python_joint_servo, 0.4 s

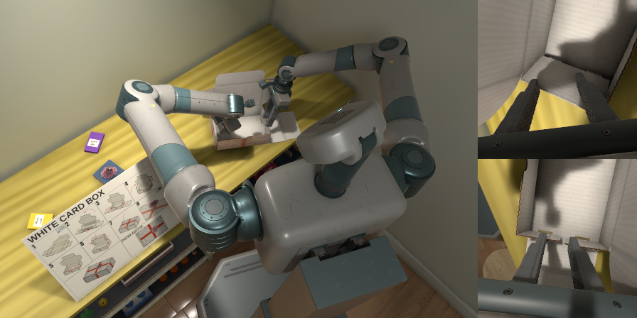R joints 85 30 -118 89 99 -54 -31, 592 -143 72, -11 19 -98, 99 -8 -12, 35. L joints 82 17 -117 101 50 -67 27, 619 52 76, 40 4 -92, -87 -30 -39, 59. Torso joints 849. Base. Camera -229 350 1367, 45 -22 -86, -30 -95 8
right.servo_j([1.487, 0.526, -2.060, 1.555, 1.731, -0.934, -0.540])
right.gripper.move(0.035)
left.servo_j([1.431, 0.302, -2.040, 1.763, 0.876, -1.172, 0.480])
left.gripper.move(0.059)
torso.move(0.849)
base.move(0.000, 0.000, 0.000)

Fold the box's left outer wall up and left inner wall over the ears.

right.servo_j([1.467, 0.516, -2.068, 1.530, 1.723, -0.926, -0.549])
right.gripper.move(0.039)
left.servo_j([1.458, 0.280, -2.099, 1.724, 0.913, -1.051, 0.256])
left.gripper.move(0.058)
torso.move(0.847)
